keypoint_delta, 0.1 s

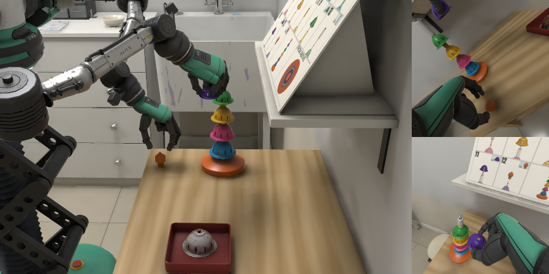R 6 400 1041, 2 90 44, 100 0 -5, 21, tips 15 22 124, 15 70 125, 7 45 63, -10 41 56, -22 41 51. L -131 586 1117, 1 100 1, -100 1 5, 39, tips 15 -20 124, 23 -73 126, 6 -74 125, -10 -40 66, -21 -39 59. Base. Camera 653, -1 45 89, 100 1 0

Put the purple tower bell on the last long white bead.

R514450507516500499486500500t501511498i502488498m500500500r500501500l500500500 L500500500496499501505499500t500500500m500500500r500500499l500500500 B500500500
